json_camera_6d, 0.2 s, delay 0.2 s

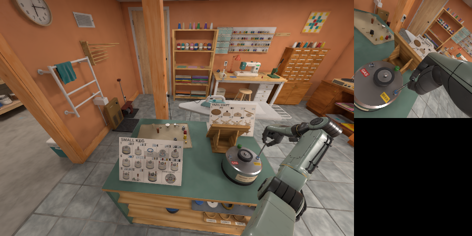R 531 145 715, -2 78 63, -24 -61 75, 0, tips 19 45 148, 22 69 150, 8 54 75, -13 51 67. Base. Head 57 36. Camera 830, 0 -81 -59
{"arm": {"position": [0.531, 0.145, 0.715], "rotation": [-0.970, 0.141, -0.198, -0.243, -0.613, 0.752], "gripper": 0.000, "thumb": [0.019, 0.045, 0.148], "index": [0.022, 0.069, 0.150], "middle": [0.008, 0.054, 0.075], "ring": [-0.013, 0.051, 0.067]}, "base": [0.000, 0.000, 0.000], "head": [0.995, 0.628]}

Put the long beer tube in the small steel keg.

{"arm": {"position": [0.532, 0.160, 0.726], "rotation": [-0.970, 0.141, -0.198, -0.243, -0.613, 0.752], "gripper": 0.000, "thumb": [0.020, 0.051, 0.147], "index": [0.023, 0.063, 0.148], "middle": [0.008, 0.053, 0.076], "ring": [-0.013, 0.051, 0.068]}, "base": [0.000, 0.000, 0.000], "head": [0.993, 0.628]}
